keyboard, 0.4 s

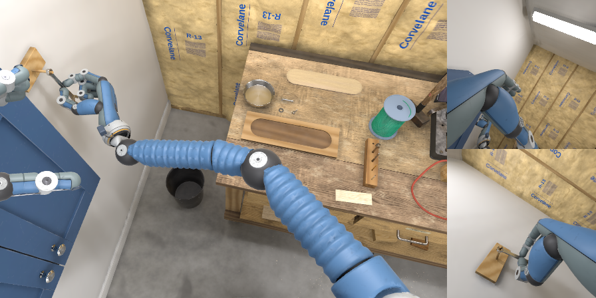R -514 908 659, -96 -4 28, 28 -2 96, 0, tips 30 58 176, 33 87 179, 11 72 101, -18 69 90. L -280 455 252, 74 38 56, 50 25 -83, 154, tips 26 17 196, 37 -167 199, 7 -168 200, -22 -169 194. Camera 1558, 0 90 43, 100 0 0

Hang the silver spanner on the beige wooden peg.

R> a4 f2 w1
